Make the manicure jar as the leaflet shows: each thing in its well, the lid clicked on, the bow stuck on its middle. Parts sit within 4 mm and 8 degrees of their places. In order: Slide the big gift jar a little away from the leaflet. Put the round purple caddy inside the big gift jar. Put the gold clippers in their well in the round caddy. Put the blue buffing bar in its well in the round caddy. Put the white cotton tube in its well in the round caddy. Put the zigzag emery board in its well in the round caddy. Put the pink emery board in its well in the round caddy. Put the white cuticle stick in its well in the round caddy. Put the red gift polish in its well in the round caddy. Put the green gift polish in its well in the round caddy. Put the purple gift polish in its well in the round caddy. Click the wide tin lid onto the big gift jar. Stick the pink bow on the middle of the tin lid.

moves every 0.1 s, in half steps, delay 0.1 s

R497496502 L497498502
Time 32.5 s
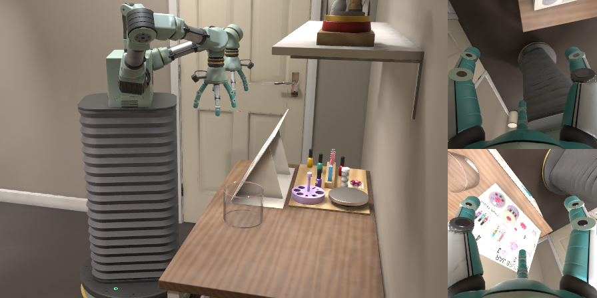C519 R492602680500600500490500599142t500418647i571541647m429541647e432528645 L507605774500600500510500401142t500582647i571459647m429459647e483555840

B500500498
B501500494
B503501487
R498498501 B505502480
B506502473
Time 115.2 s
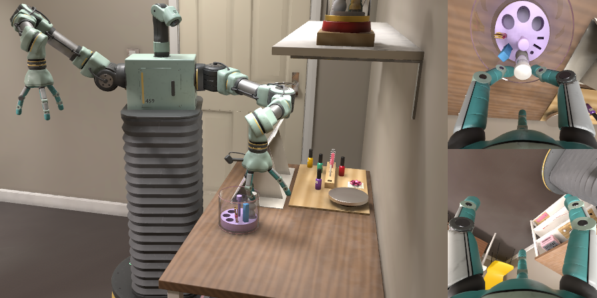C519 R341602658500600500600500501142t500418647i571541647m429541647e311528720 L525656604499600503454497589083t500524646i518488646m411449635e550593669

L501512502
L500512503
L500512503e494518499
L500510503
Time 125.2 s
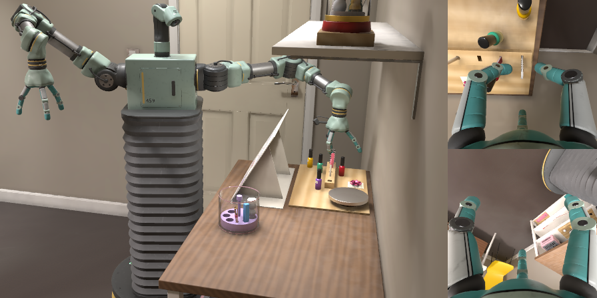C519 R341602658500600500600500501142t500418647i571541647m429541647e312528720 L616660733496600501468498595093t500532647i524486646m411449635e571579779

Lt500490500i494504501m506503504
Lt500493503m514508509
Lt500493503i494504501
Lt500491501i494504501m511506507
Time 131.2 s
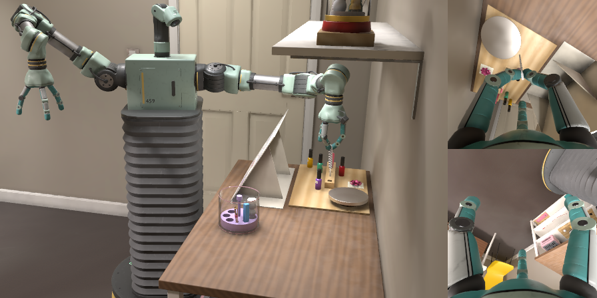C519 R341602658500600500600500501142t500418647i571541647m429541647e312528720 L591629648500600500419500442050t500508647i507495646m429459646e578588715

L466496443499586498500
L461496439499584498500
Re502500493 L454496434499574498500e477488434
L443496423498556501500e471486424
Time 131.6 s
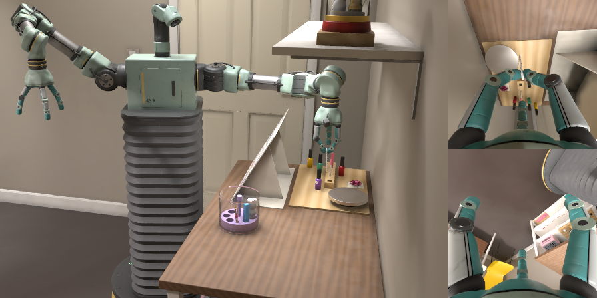C519 R341602658500600500600500501142t500418647i571541647m429541647e311528720 L585629637501600500401501487050t500508647i507495646m429459646e575586705

L428496416498536501500e464486417
L409496411e457490412
L393496416
L378496430499502498500
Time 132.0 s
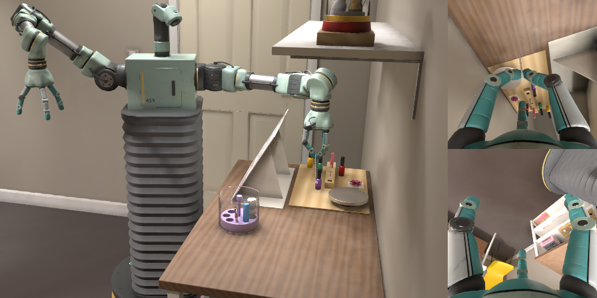C519 R341602657500600500600500501142t500418647i571541647m429541647e311527720 L572629622500600500400500503050t500508647i507495646m429459646e569584692

L368496450
L361496470
L358496486
L355498495
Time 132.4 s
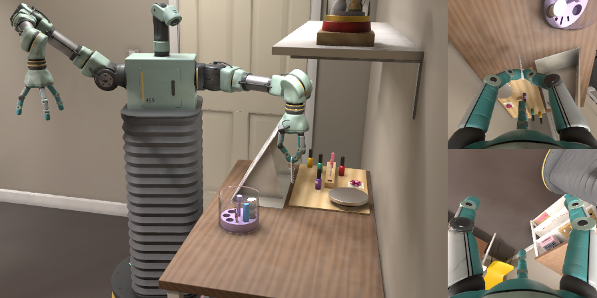C519 R341602658500600500600500501142t500418647i571541647m429541647e311527720 L549629615501600499400501503050t500508647i507495646m429459646e563585683

L358498499
L363498499
Re504500495 L392498500e464498460
L434498503
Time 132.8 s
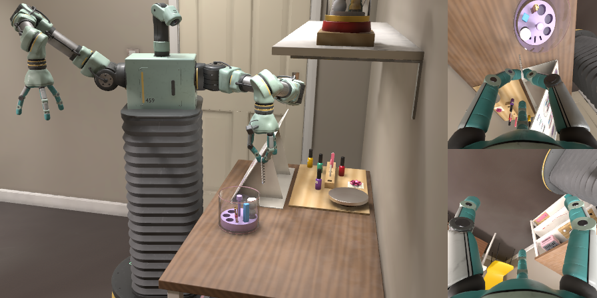C519 R341602658500600500600500501142t500418647i571541647m429541647e311527720 L526629615501600499400501503050t500508647i507495646m429459646e557587676

hold
L495496504
hold
hold
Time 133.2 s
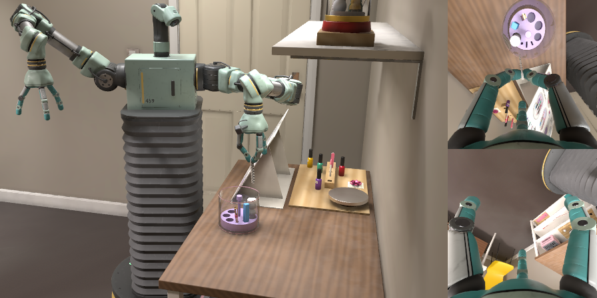C519 R341602658500600500600500501142t500418647i571541647m429541647e311527720 L523629615501600499400501503050t500508647i507495646m429459646e556586675

hold
hold
L481502502
L468504502
L468504502
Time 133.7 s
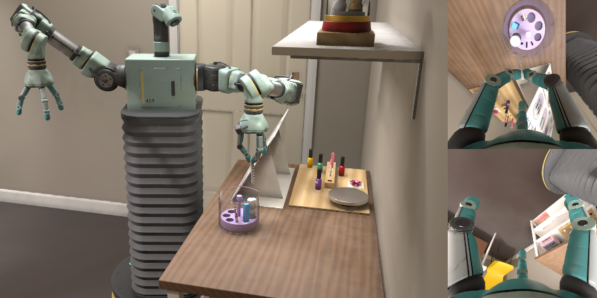C519 R341602658500600500600500501142t500418647i571541647m429541647e312527720 L521629615500600499400500503050t500508647i507495646m429459646e555586674

hold
hold
L498498504501500502500
L500498503
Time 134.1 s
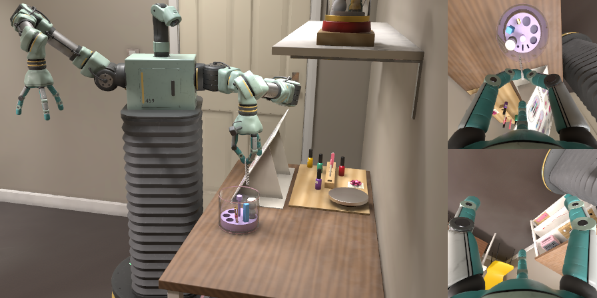C519 R341602657500600500600500501142t500418647i571541647m429541647e311527720 L518629614501600499400501503050t500508647i507495646m429459646e555587673

hold
hold
L500516503502506503500
L500536503505512506500
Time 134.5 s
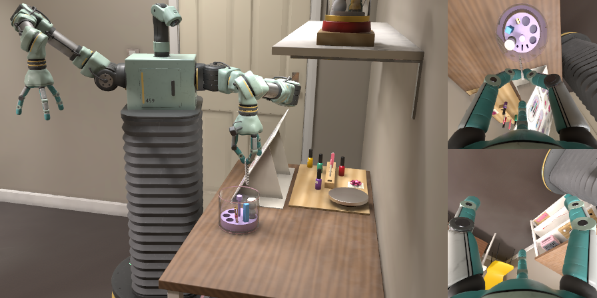C519 R341602658500600500600500501142t500418647i571541647m429541647e311527720 L518630614500600500400500503050t500508647i507495646m429459646e554587673

L501560502507518510500
L501576502509520511500
L501584502
L500584503
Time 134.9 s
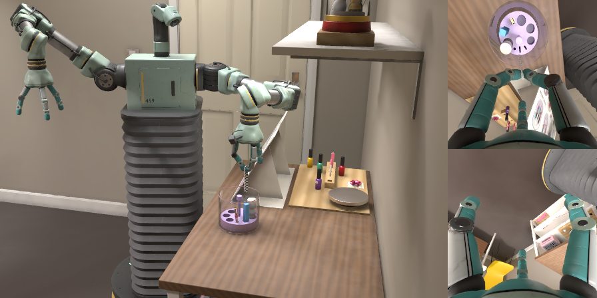C519 R341602658500600500600500501142t500418647i571541647m429541647e311527720 L518640615495600505401494513050t500508647i507495646m429459646e554593673

L500570503
L500554503
L500530503
hold
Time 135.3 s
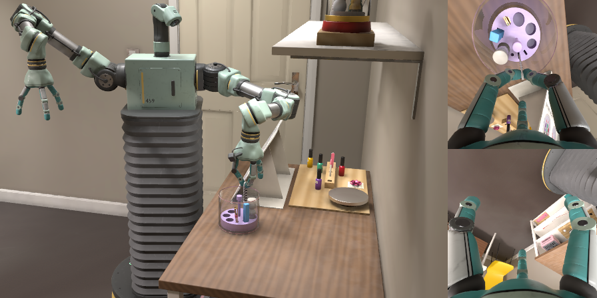C519 R341602658500600500600500501142t500418647i571541647m429541647e311527720 L518652615494600506401493514050t500508647i507495646m429459646e554599674

L501500502
hold
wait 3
L502498503
hold
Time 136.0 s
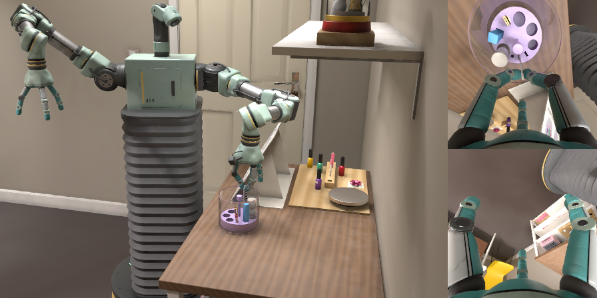C519 R341602658500600500600500501142t500418647i571541647m429541647e311527720 L518653615494600505401493514050t500508647i507495646m429459646e554599674

hold
hold
L500498500502502499500
L499500498504502499500
L499504498
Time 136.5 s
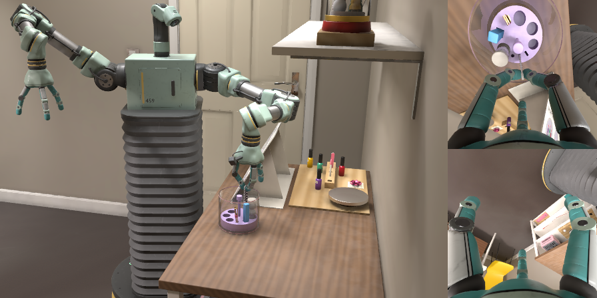C519 R341602658500600500600500501142t500418647i571541647m429541647e311527720 L518653615494600506401494515050t500508647i507495646m429459646e553599674

L500506500502500499500
L501506502
hold
hold
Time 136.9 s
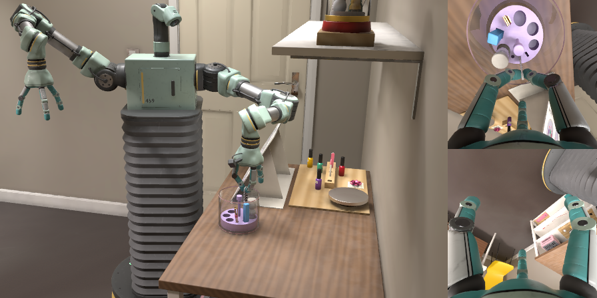C519 R341602657500600500600500501142t500418647i571541647m429541647e311527720 L518654614495600507401494515050t500508647i507495646m429459646e553600673

hold
L500498503
L500502503
L500506503e494516499
L500510503e493518498
L500512503e494516499
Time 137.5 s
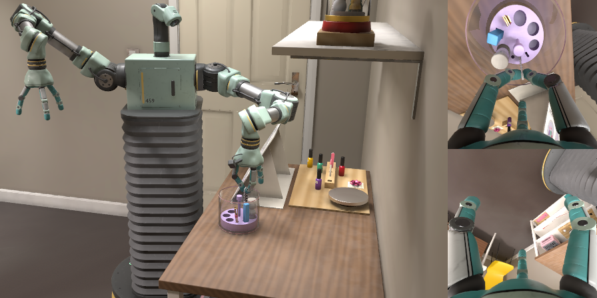C519 R341602658500600500600500501142t500418647i571541647m429541647e311527720 L518655614495600507401494515050t500508647i507495646m429459646e553601673

L501512502
L500512500
L498512501
L497512500
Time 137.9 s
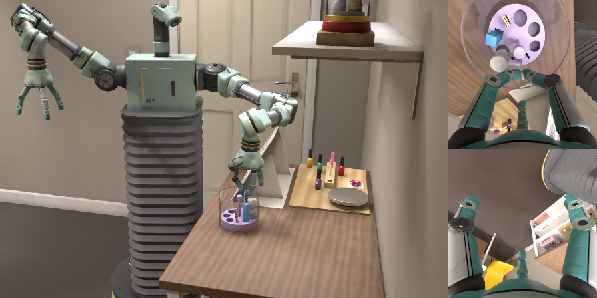C519 R341602658500600500600500501142t500418647i571541647m429541647e312528720 L518658614495600507401494515050t500508647i507495646m429459646e552603673

L497508500
hold
hold
L501498502
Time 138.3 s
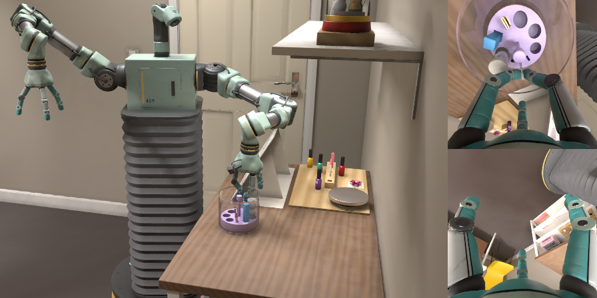C519 R341602658500600500600500501142t500418647i571541647m429541647e312528720 L518660614495600507401494515050t500508647i507495646m429459646e552603673

hold
hold
Lt500508499i506496500
hold
Lt500508498
